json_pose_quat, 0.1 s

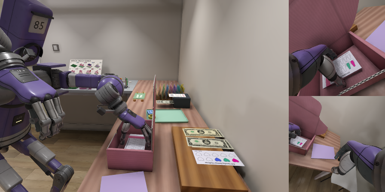R 556 -225 1000, 0 0 -100, 100 0 0, 30, tips 15 25 124, 21 69 125, 4 69 125, -12 70 122. L 654 46 815, 0 0 -100, -97 -26 0, 89, tips 15 5 124, 21 -98 126, 4 -99 125, -13 -99 121. Base. Camera 876 -445 1170, -33 90 -29, 94 35 0
{"right": {"position": [0.556, -0.225, 1.000], "rotation": [0.000, -0.707, -0.707, 0.000], "gripper": 0.030, "thumb": [0.015, 0.025, 0.124], "index": [0.021, 0.069, 0.125], "middle": [0.004, 0.069, 0.125], "ring": [-0.012, 0.070, 0.122]}, "left": {"position": [0.654, 0.046, 0.815], "rotation": [0.002, -0.793, 0.610, 0.001], "gripper": 0.089, "thumb": [0.015, 0.005, 0.124], "index": [0.021, -0.098, 0.126], "middle": [0.004, -0.099, 0.125], "ring": [-0.013, -0.099, 0.121]}, "base": [0.000, 0.000, 0.000]}

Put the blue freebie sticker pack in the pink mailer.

{"right": {"thumb": [0.015, 0.024, 0.125], "middle": [0.004, 0.070, 0.125], "ring": [-0.012, 0.071, 0.122]}, "left": {"position": [0.651, 0.052, 0.849], "rotation": [0.002, -0.795, 0.606, 0.001], "middle": [0.004, -0.100, 0.125]}}
